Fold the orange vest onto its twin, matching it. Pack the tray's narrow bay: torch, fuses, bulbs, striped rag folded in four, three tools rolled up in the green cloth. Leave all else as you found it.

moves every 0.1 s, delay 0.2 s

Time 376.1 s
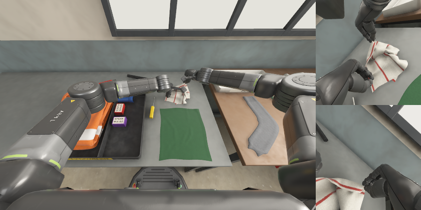C553 R549621397495597526484474595000t515542624i525549626m505542622r490543556l478542551e601552304 L516630371500600501471501404000t516457623i525448626m505450625r490459561l479459555e437568314 E500550

L501497503i500481499m501482500l500500502
L501498503i499490499r500500502
L501499502m500496500r500500502
L501501501l500501501
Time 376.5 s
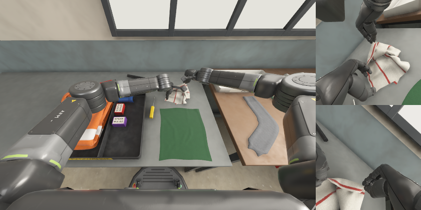C553 R549621397495597526484474595000t515542624i525549626m505542622r490543556l478542551e601552304 L517629373500600502471502404043t516482624i525424626m506425626r490459564l478460557e438568315 E500550

L500503500t499500500i499501499m500500499r500501501
L499503500r500501501
L499503500l501500501
hold
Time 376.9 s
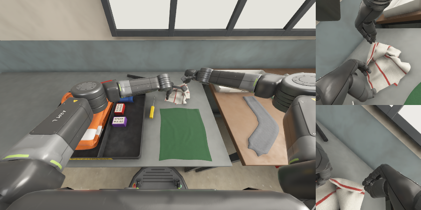C553 R549621397495597526484474595000t515542624i525549626m505542622r490543556l478542551e601552304 L518630374500600502471502404045t515484624i524424625m506423625r490459566l478460559e440569315 E500550

Ll501500501
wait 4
L499501499
L499503499
L499505499
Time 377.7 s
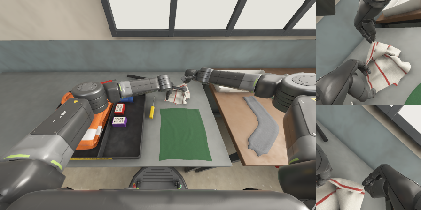C553 R549621397495597526484474595000t515542624i525549626m505542622r490543556l478542551e601552304 L518631374500600502471502404045t515483624i524424625m506423625r490460566l479461560e440569314 E500550

L499505499
L499504499
L499504499
L499504499
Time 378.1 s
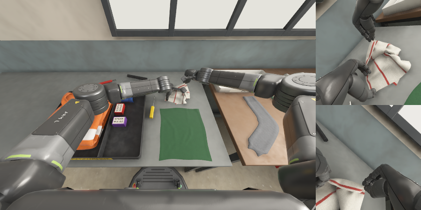C553 R549621397495597526484474595000t515542624i525549626m505542622r490543556l478542551e601552304 L517633374500600502471502404045t515483624i524424625m506423625r490460566l479461560e440570314 E500550

L499505499
hold
L499504499t501499500
hold
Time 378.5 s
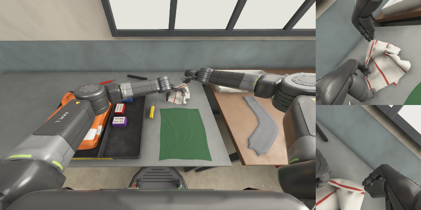C553 R549621398495597526484474595000t515542624i525549626m505542622r490543556l478542551e601552304 L518634374500600501471501404046t514484624i524424625m506423625r490460566l479461560e441571314 E500550

Li500500501
Lt502499501
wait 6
Lt502498500i500502499m500501500
Lt501495500i500506500m500504500
hold
Li500505500m500504500
